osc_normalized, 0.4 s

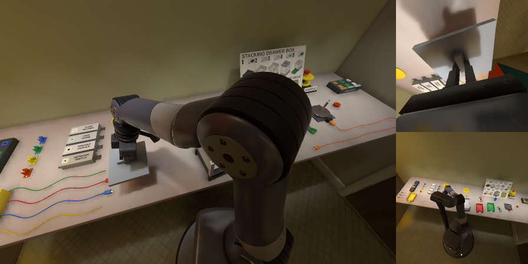R 264 442 136, -15 32 -94, -91 -42 0, 15. Base. Camera 17 162 613, 64 6 -77, 9 -100 0

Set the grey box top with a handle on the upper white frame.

[0.145, -0.505, 0.230, -0.001, -0.002, 0.036, 1.00, 0.000, 0.000, 0.000]
